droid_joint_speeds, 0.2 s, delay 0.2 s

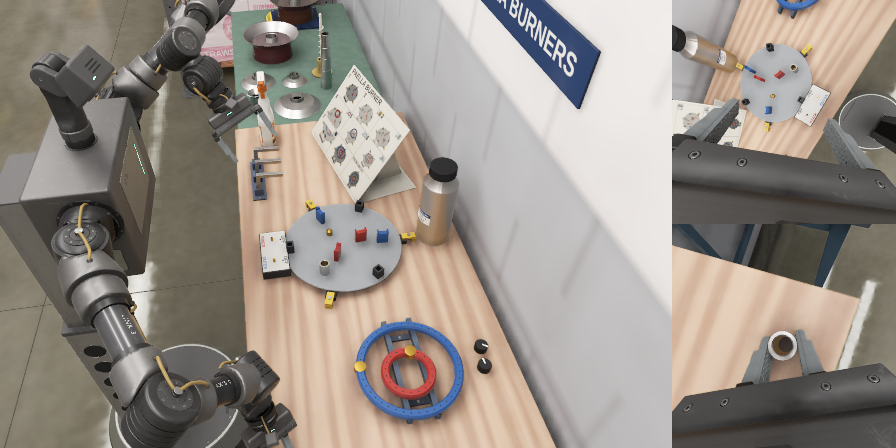R joints 80 68 -122 110 -57 -46 10, 404 -557 920, 26 -43 -87, -86 -51 0, 30. L joints 127 23 -80 138 -81 10 -47, 419 88 1328, 45 -22 -87, -88 -25 -40, 110. Torso joints 879. Base. Camera 459 -1024 2138, 11 70 -71, 99 -16 -1

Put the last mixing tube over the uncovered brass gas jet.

[0.05, 0.00, 0.02, 0.08, -0.13, 0.00, 0.09, 1.00, 0.00, 0.00, 0.00, 0.00, 0.00, 0.00, 0.00, 0.00, 0.000, 0.000, 0.000, 0.00]
